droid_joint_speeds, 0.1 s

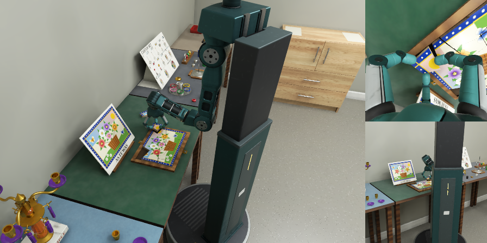R joints -25 -3 112 -35 -89 -121, 382 74 37, 0 0 -100, -78 63 0, 43, tips 0 -31 137, 24 14 136, -26 15 136. Torso joints 675. Base. Camera -512 751 952, 56 -55 -62, -69 -72 2

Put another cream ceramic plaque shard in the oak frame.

[-0.09, 0.04, -0.10, -0.14, -0.12, 0.16, 0.81, 0.000, 0.000, 0.000, 0.000, 0.000, 0.000, -0.010, 0.000, 0.001, 0.000, 0.000, 0.000, 0.00]
